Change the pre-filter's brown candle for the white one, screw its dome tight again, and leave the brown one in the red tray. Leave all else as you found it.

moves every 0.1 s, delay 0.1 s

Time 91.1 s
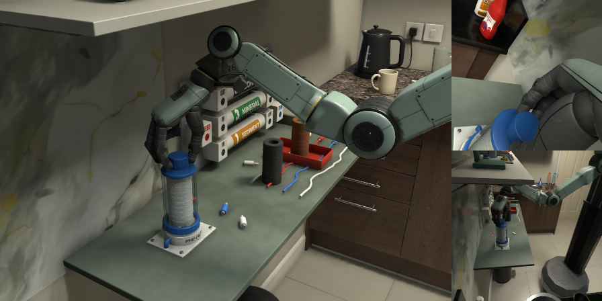C525 R474609476500600500405500468034t520529649i531582650m508583650r487549572e571584452

R500499500501538500500
R500499500501539500500r500501498
R500499500500539500500
R500499500500538500500
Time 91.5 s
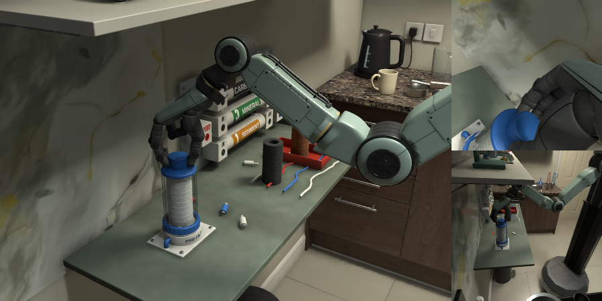C525 R474609476500600500404500527034t520529649i531582650m508583650r487551569e574591443

R500499500500538500500
R500499500501539499500
R500499501501540499500
R501499501500540500500
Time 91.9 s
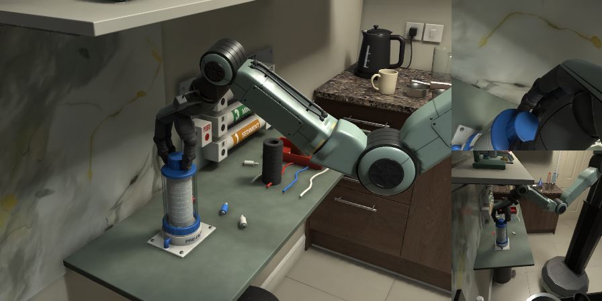C525 R473609476500600499435501576034t520529649i531582650m508583650r487551568e570591435

R501499501500540500500
R501499501500539499500
R501499500500537499500
R501499500501534500500
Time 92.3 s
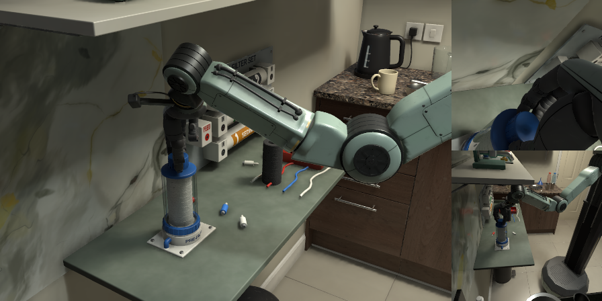C525 R473610476500600499491501600034t520529649i531582650m508583650r487551568e560581431

R501499500501529500500
R501499500500522500500
R501499501500514500500
R501498501500506500500
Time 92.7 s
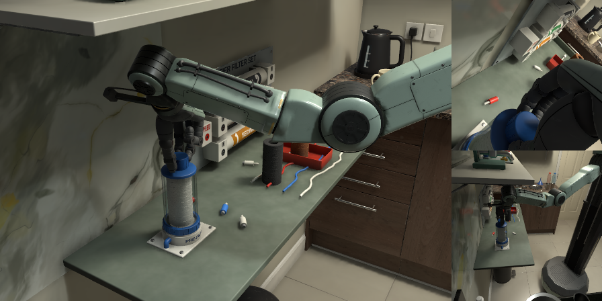C525 R473610476500600500535500594034t520529649i531582650m508583650r487551568e550566431

hold
R501499500500500500500
hold
hold
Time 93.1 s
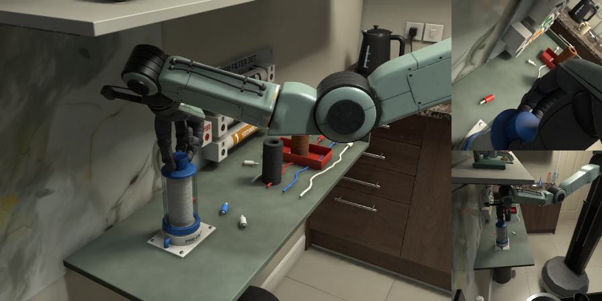C525 R473610476500600500540500591034t520529649i531582650m508583650r487551568e549564431

R501499500500499500500t503528492i498486497m499486496
R501499500500498500500t501508498i499496499m500496499
Rt500499500i500501500m501500500
R501499500500498500500m500501500
